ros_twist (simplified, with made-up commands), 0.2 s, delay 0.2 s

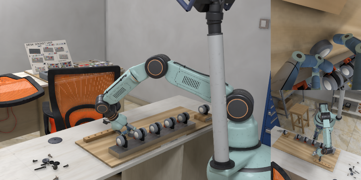R 491 136 19, -13 -59 -80, -16 -78 60, 60, tips 0 24 111, 39 22 146, -39 22 146. Base. Camera -651 1129 748, 71 -64 -30, -67 -75 2

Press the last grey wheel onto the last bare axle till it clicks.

twist: {linear: {x: 0.000, y: 0.000, z: 0.000}, angular: {x: 0.00, y: 0.00, z: 0.00}}
gripper: {position: 0.060}
thumb: {thumb_x: 0.000, thumb_y: 0.000, thumb_z: 0.005}
index: {index_x: 0.000, index_y: 0.000, index_z: 0.000}
middle: {middle_x: 0.000, middle_y: 0.000, middle_z: 0.000}
cmd_vel: {linear: {x: 0.000, y: 0.000}, angular: {z: 0.00}}
